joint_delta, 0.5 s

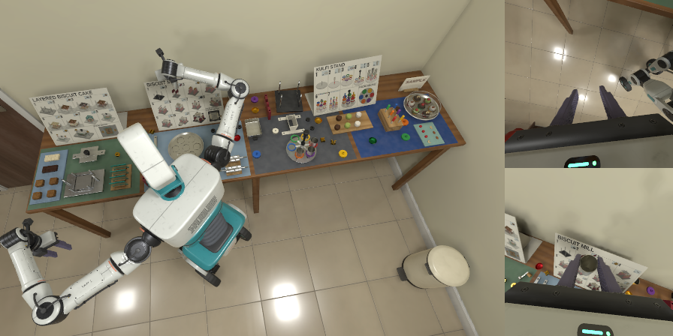R joints 149 67 -119 103 -101 91 59, 513 -467 1191, 57 -35 -74, -53 -85 0, 40. L joints 116 77 -109 97 -84 96 -6, 420 460 962, 0 0 -100, -42 -91 0, 52. Torso joints 332. Base. Camera -415 136 2175, 27 -36 -89, -83 -56 -2

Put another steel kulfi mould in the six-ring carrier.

R500501500499499499499490 L500499500500500500500500 B504500466
